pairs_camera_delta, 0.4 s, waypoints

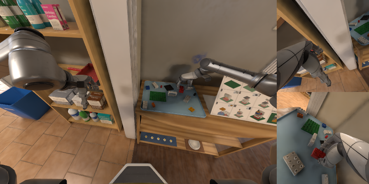R 347 -33 740, 0 70 71, -94 -25 25, 25, tips 15 29 134, 27 70 135, 8 70 135, -11 44 64. L -225 20 441, 0 70 71, 0 71 -70, 104, tips 9 10 133, 25 -112 135, 6 -113 135, -11 -113 131. Base. Camera 558, 0 -70 -71

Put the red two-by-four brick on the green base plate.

R: position x=-51 y=-15 z=-39 rotation rx=-0.2 ry=+14.7 rz=+13.9 grip=-15 thumb thumb_x=+5 thumb_y=+40 thumb_z=-18 index index_x=-4 index_y=-20 index_z=-8 middle middle_x=-2 middle_y=-22 middle_z=-10 ring ring_x=+0 ring_y=+1 ring_z=-3 | L: position x=+0 y=+0 z=+0 rotation rx=+0.1 ry=+0.0 rz=+0.0 | base forward=+0 left=+0 turn_left=+0.0
